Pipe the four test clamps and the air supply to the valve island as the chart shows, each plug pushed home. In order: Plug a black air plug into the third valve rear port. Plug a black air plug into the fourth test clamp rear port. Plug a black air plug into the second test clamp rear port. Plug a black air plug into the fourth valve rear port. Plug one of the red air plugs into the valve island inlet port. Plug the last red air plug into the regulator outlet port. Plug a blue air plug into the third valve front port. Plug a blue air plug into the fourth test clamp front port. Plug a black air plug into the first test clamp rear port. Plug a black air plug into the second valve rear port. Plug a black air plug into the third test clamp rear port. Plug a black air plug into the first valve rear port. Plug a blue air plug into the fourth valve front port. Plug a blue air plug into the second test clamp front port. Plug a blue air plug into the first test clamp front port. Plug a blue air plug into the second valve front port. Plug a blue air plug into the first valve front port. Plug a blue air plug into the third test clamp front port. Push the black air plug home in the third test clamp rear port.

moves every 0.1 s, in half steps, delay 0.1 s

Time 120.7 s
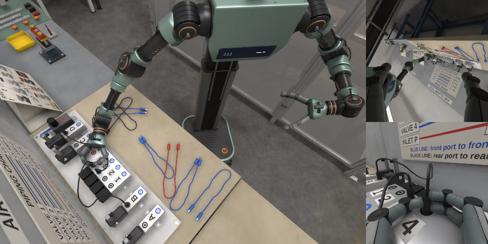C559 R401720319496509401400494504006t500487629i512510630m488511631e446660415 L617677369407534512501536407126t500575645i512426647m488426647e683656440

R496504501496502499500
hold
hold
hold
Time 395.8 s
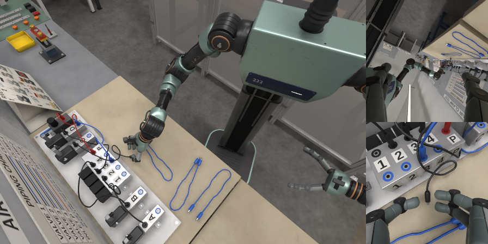C559 R445720335448585486471498596024t500479629i512520630m488520630e498671420 L615679306425535557455536418126t500575645i512426647m488426647e707657335

R484534499499502506500
R485542499499502506500
R490540500499502504500
R494534501
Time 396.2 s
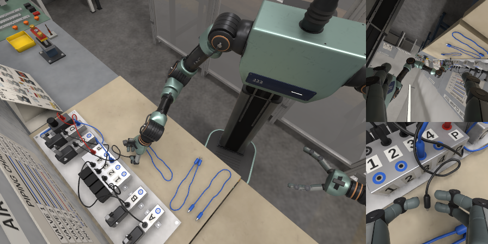C559 R442727335445583487473497596024t500479629i512520630m488520630e501674417 L615679306425535557455536418126t500575645i512426647m488426647e707657335

R498528502
R500520502
R500516502
hold
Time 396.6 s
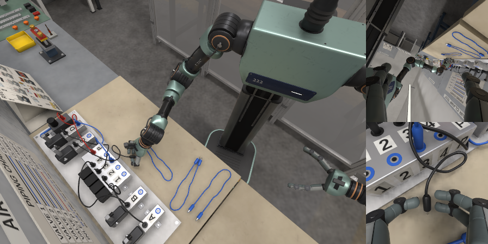C559 R441733335445582487473497596024t500479629i512520630m488520630e504676416 L615679306425535556455536418126t500575645i512426647m488426647e707657335

hold
hold
Rt500505500i500496500m500495500
hold
Ri500496500
